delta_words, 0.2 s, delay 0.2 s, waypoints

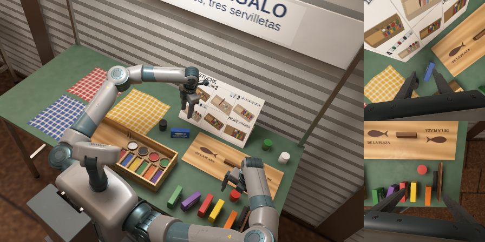R 341 1214 595, 0 100 0, 80 0 -60, 128. L 125 1218 1080, 0 100 1, 48 0 -88, 55. Base. Camera 1390, 6 77 64, 100 -8 0

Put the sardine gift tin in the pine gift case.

R right 0 tipaway 0 L left 15 down 40 near 20 cw 18
